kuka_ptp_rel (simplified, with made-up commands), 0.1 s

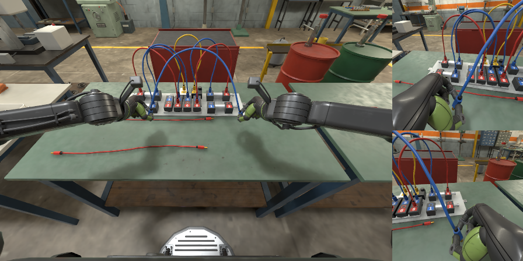R joints 97 58 -101 126 -135 64 -60, 505 -163 150, 26 47 -84, 88 -48 0, 3, tips 18 34 107, 19 58 108, 7 45 62, -10 43 56, -22 42 51. L joints 95 59 -98 125 44 -64 118, 508 169 152, 26 -48 -84, -88 -48 -1, 3, tips 18 -34 107, 18 -58 108, 7 -46 62, -10 -43 55, -22 -43 50. Torso joints 411. Base. Head 0 49. Camera 101 1 527, 66 0 -75, 0 -100 0

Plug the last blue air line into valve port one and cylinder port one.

R: PTP_REL {A1 0.05, A2 0.43, A3 0.01, A4 0.38, A5 -0.07, A6 -0.05, A7 -0.01}
R: GRIP(0.0)
L: PTP_REL {A1 0.11, A2 -0.10, A3 0.06, A4 0.38, A5 -0.09, A6 -0.42, A7 0.27}
L: GRIP(0.0)
SET_base({forward 6.6, left 13.5, turn_left -0.03})
